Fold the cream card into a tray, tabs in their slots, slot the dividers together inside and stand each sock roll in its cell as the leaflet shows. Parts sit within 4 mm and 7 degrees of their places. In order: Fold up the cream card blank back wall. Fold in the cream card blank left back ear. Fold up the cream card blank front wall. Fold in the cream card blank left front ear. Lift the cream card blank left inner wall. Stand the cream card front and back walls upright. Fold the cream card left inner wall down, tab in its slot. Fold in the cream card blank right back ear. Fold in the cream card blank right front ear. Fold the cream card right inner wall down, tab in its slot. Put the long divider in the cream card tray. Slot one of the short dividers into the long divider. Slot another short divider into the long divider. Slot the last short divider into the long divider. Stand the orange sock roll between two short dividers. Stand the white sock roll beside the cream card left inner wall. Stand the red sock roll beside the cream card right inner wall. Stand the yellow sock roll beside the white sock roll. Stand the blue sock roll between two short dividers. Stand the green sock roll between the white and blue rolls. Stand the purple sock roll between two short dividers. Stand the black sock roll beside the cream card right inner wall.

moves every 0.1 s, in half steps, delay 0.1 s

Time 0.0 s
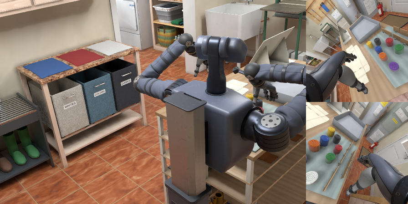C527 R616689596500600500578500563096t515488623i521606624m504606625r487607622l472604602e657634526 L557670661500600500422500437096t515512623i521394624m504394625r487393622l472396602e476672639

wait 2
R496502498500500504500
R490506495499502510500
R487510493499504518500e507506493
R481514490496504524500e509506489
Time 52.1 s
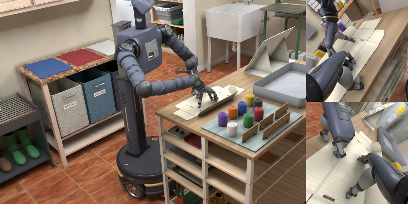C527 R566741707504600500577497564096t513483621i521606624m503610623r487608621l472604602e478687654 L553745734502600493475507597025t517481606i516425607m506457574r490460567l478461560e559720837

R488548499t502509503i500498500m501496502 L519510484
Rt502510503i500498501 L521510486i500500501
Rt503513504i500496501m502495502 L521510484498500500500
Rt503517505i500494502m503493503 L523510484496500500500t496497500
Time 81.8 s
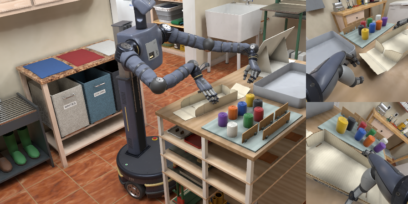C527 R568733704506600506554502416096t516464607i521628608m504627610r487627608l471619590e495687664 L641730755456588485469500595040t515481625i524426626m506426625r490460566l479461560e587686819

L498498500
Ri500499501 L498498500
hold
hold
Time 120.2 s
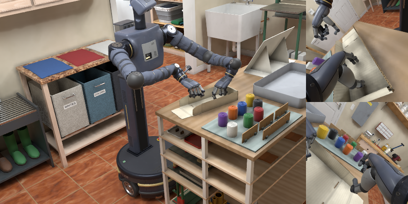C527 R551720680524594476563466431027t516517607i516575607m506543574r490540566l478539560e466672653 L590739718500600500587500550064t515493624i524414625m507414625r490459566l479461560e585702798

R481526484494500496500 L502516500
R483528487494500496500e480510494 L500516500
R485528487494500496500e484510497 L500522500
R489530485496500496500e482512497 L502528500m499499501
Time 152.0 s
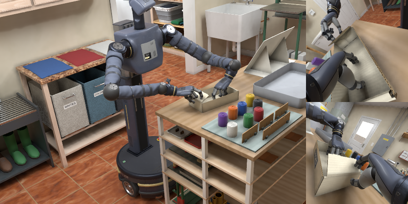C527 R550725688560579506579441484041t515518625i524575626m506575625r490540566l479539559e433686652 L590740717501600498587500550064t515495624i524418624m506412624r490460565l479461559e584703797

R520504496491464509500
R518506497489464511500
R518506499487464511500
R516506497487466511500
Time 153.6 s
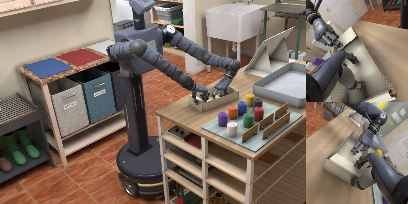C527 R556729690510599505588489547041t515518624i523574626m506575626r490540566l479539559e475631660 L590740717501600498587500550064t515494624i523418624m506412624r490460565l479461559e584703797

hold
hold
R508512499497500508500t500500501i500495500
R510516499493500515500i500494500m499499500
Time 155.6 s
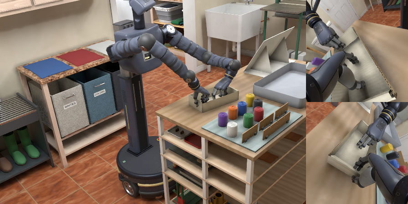C527 R554734689489599493587513547021t515529624i523564625m506565624r490542559l479541553e487627670 L590740717501600499587500550064t515495624i524418624m506412624r490460565l479461559e584703797

Rt502517495i499490497m500492497
R504506494
Rt502517495i499489497m499491497r499501499l500501499
R502506494
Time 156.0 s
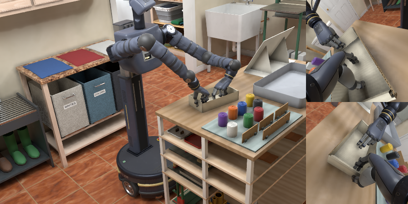C527 R554734689489599493587513547019t515530623i524563625m507564624r490542557l478541552e486627670 L590740717501600499587500550064t515495624i524418624m506412624r490460565l479461559e584703797

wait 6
Rt502514496i498489496m500491496r500500499
hold
hold
L504538504
L504528504
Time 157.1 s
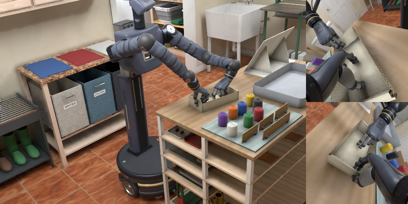C527 R554734689489599493587513547017t516531624i524563625m507564624r490543556l478542551e486627669 L590740717501600499587500550064t515494624i524418624m506412624r490460565l479461559e584703797

L504514504
L504494504
R500506496 L502468502
L500440500t501501500r500500501l500500501
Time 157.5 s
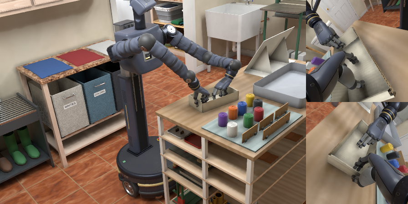C527 R554734689488599493587513547017t516530624i524562625m507563624r490543556l478542551e486627669 L590740718500600500587500550063t514492624i523415625m506413625r490460565l479461559e584703798

L500426500
L496426500500498500500m500499500e518470499
L482438497502488500500
L464456497502476498500
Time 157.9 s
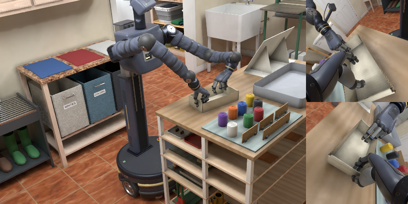C527 R554734688488599493587513547017t516530624i524562625m507563624r490543556l478542551e486627669 L590724718501600500586500551063t515493624i523414625m506414625r490460566l478461559e588697798

L452476496504470498500
L448492496504466498500
L446498496502464498500
L446500496502464500500
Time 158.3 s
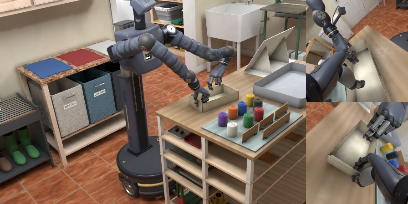C527 R554734688488599493587513547017t516530624i524562625m507563624r490543556l478542551e486627669 L581719717502600502574497567064t515493624i523414625m506413625r490460566l478461559e587699801

L448500496504466500500
L448500496504466498500
L446500496504464496500
L446500496504464498500
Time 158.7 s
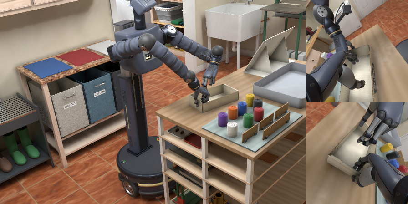C527 R554734688488599493587513547017t516530624i524562625m507563624r490543556l478542551e486627669 L570719717502600505555495583064t515493624i523414625m506413625r490460566l478461559e585702804

L448500494504466498500
L448500494504466498500i500499500
L446500496502466498500
L446500494502466498500
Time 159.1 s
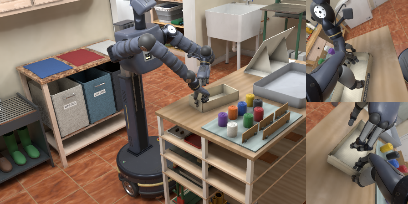C527 R554734688488599493587513547017t516530624i524562625m507563624r490543556l478542551e486627669 L559719716502600509531491595064t515493624i523414625m506413625r490460566l478461559e583705802

L451504490502474498500
L459510487502484498500
L477510492
L492504497500498500500
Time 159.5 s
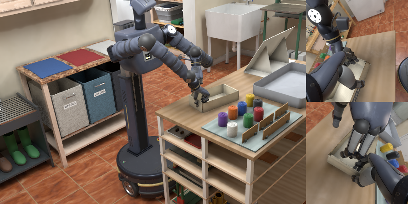C527 R554734688488599493587513547017t516531624i524562625m507563624r490543556l478542551e486627669 L548719715502599510513490599064t515493624i523413625m506413625r490460566l478461559e580708797

hold
hold
L498512494
L497522492502498502500
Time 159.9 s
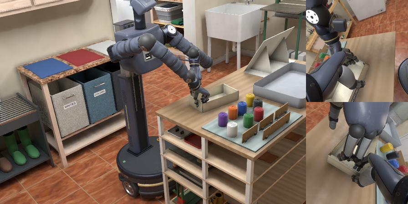C527 R554734688488599493587514547017t516530624i524562625m507563624r490543556l478542551e486627669 L547720714502599510512490599064t515493624i523413625m506413625r490460566l478461559e580708796

L498526496
L502524502
Rt501515496i498489497m499491496 L505528508
L509536513
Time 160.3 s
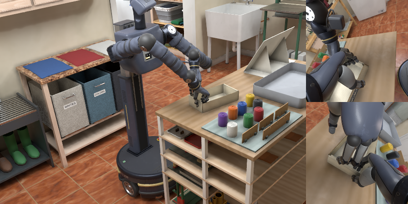C527 R554734688489599493587513547017t516531624i524562625m507563624r490543556l478542551e486627669 L547722713500600509511491599064t515493624i523415625m506413625r490460566l478461559e578710797

L509542515i501499501
L511548517
Rt503515496i499490496m500494498 L513554517i500501502
Ri499493497 L513558517
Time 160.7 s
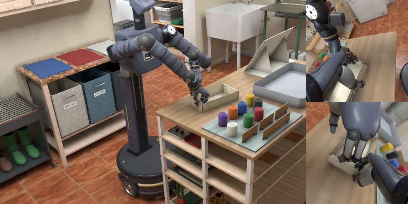C527 R554734688488599493587514547009t515533623i523557624m506557621r490543556l478542551e486627669 L547723715500600504511496599065t515493624i524412624m506413625r490460566l478461559e578710802

Rm500498501 L509554513i501503503
Rt503514496
Ri499495499m500497500 Li500505502
Rt503515496m500496499 Li499506502
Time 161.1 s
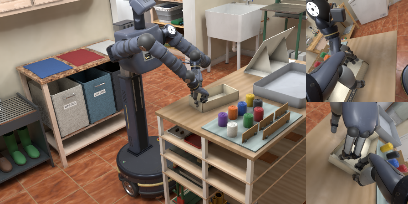C527 R553734688488599492587514547005t515534623i522555623m506555622r490543556l478542551e486627669 L548724716499600501511499599066t515493624i525410625m506413625r490460566l478461559e578711805

Ri499494498 Li499507501
Rt503516495m500496498 L503546506
L500536500i499508501
Ri500495498m499495498 L497522494
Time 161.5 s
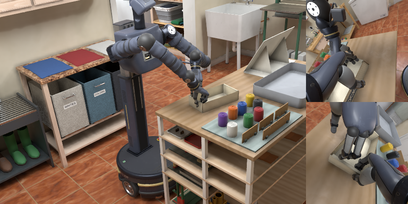C527 R553734688488599492587514547005t515534624i522554623m506554622r490543556l478542551e486627669 L548724716499600501511499599066t515493624i524410625m506413625r490460566l478461559e578711805

L493508489i499508501
L493492489i500506501
Rm500496498 L495474494
L502454500i501499500
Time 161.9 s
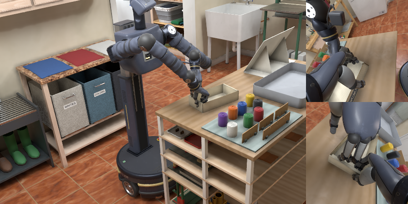C527 R554735688488599493587514547005t515534624i523554623m505554622r490543556l478542551e486627669 L547723714500600508511492599062t515493624i523418626m506413625r490460566l478461559e578710798

R502502500 L511442507502500498500i501496499
R496500498 L528436520498498500500i501495499
R487500491m500494497 L551434540496494500500
R471500482e472500478 L568434554494492500500
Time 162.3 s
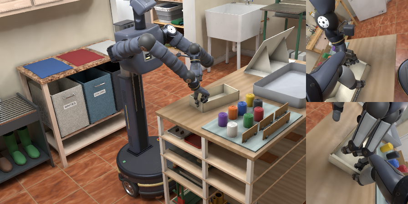C527 R554734688488599493587514547005t515535624i523555624m506555623r490543556l478542551e485626669 L549712715501600509510491599063t515493624i524416626m506413625r490460566l478461559e582705795

R454500470t502515495i498493498m500492496e457502466 L573434560492492499500
R441500463e445500461 L572436558492494501500
R437502459e439502461 L566440554494494502500
R443502463e441504465 L559450545496494500500
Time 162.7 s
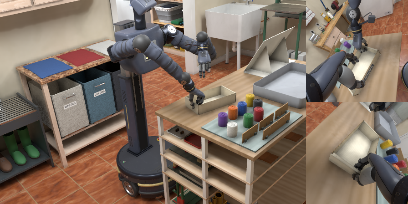C527 R545734683488599493587514547005t516535624i523555624m507554622r490543556l478542551e477626663 L564698727500600503505497600064t515493624i524414626m506413625r490460566l478461559e588698808

R456502472e452506474 L543462534496496500500
R471502482e469504483 L528476522
R487502491e487502493
Re498502498 L504498502500498500500
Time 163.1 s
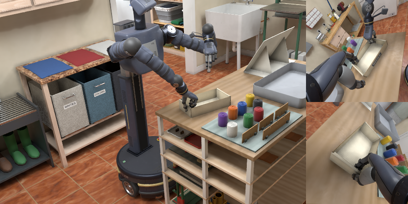C527 R535734676489599493587513547005t516535624i523555624m507554622r490543556l478542551e466627657 L574689735500600500502500600064t515493624i524414626m506413625r490460566l478461559e590692817

Rt501516495m499492496
hold
Rt500510497i500496498m499495497
Rt500502500i500499500m500499500
Rt500499500i500501500m500501500
Rt500498500i500503500m500503500
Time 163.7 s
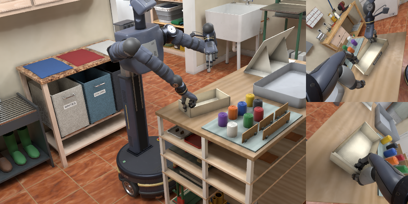C527 R535734676488599493587514547007t516533625i523556625m507555623r490543556l478542551e466627657 L575689735500600500501500600064t515493624i524414626m506413625r490460566l478461559e590693817

Rt500497499i500504500m500504500
Rt500494499i500508500m500508500r500499501l500499501
Rt500494500i500508501m500509502r500500503l500500503
Rt499496500i500507501r500499504l500499504
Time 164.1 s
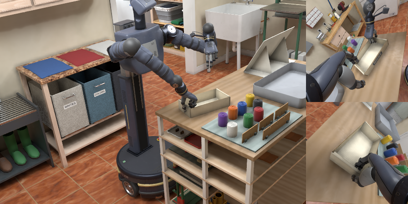C527 R535735676488599493587514547017t516529624i523562624m507560623r490542557l478542551e466627657 L575689735500600500501500600064t515493624i524414626m506413625r490460566l478461559e590693817

Ri501504501m500505502r501497505l501497504
Rt499499500r500498506l501498505
hold
Rr500501503
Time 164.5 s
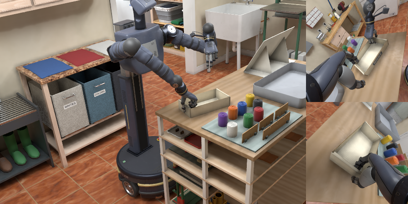C527 R535735676488599493587514547025t515527624i524567626m507567625r490540563l479539557e466627657 L575689735500600500501500600064t515493624i524414626m506413625r490460566l478461559e590693817

R500498500r500500502l500500502
R500496500
R500488500
R500478500
